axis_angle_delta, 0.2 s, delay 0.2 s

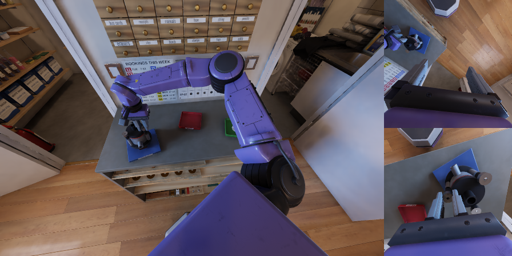R 555 -123 166, 0 0 -100, 58 81 0, 23. L 540 171 484, 0 0 -100, 0 100 0, 94. Base. Head -40 50. Camera 109 -50 630, 49 -41 -77, -64 -77 0

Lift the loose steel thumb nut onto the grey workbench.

right position: -0.1 0.1 0.3; rotation: 0.01 0.01 1.00 44.1; gripper: 0.0
left position: -0.1 0.1 0.0
base: 0.0 0.0 0.0
head: 0.1 0.0
